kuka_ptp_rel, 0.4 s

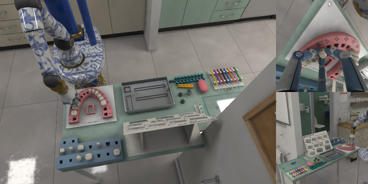R joints 29 14 26 128 4 41 -105, 395 8 64, -2 15 -99, -16 98 15, 19, tips 0 -17 147, 16 9 146, -15 9 146. Torso joints 541. Base. Camera 944 253 1030, -48 11 -87, 21 98 0

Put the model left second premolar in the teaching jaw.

PTP_REL {A1 -0.19, A2 0.86, A3 -0.20, A4 0.18, A5 -0.43, A6 -0.98, A7 0.22}
GRIP(4.2)
SET_middle({middle_x -1.0, middle_y 0.1, middle_z 0.4})
